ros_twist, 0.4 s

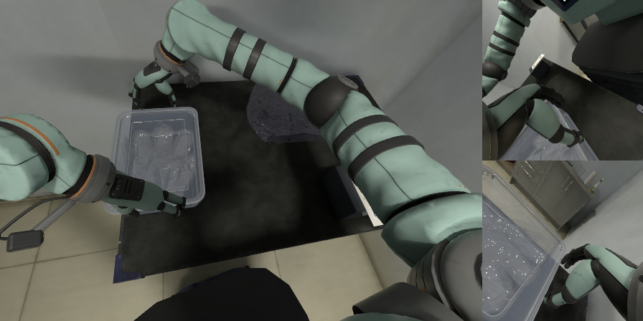R 617 11 82, 0 0 -100, 21 98 0, 60, tips 12 3 105, 17 76 105, 3 76 106. L 354 49 82, 0 0 -100, 27 96 0, 60, tips 14 -3 104, 18 -76 105, 4 -76 106. Base. Head -20 44. Camera 218 -28 461, 44 -25 -86, -33 -94 10

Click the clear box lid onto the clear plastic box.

right_twist: {linear: {x: -0.003, y: 0.000, z: 0.008}, angular: {x: 0.00, y: 0.00, z: 0.00}}
right_gripper: {position: 0.060}
right_thumb: {thumb_x: 0.000, thumb_y: 0.000, thumb_z: 0.000}
right_index: {index_x: 0.002, index_y: -0.002, index_z: 0.000}
right_middle: {middle_x: 0.000, middle_y: 0.000, middle_z: 0.000}
left_twist: {linear: {x: 0.003, y: 0.001, z: 0.007}, angular: {x: 0.00, y: 0.00, z: 0.00}}
left_gripper: {position: 0.060}
left_thumb: {thumb_x: -0.003, thumb_y: 0.002, thumb_z: 0.000}
left_index: {index_x: 0.000, index_y: 0.000, index_z: 0.000}
left_middle: {middle_x: 0.000, middle_y: 0.000, middle_z: 0.000}
cmd_vel: {linear: {x: 0.000, y: 0.000}, angular: {z: 0.000}}
head: {pan: 0.00, tilt: 0.00}
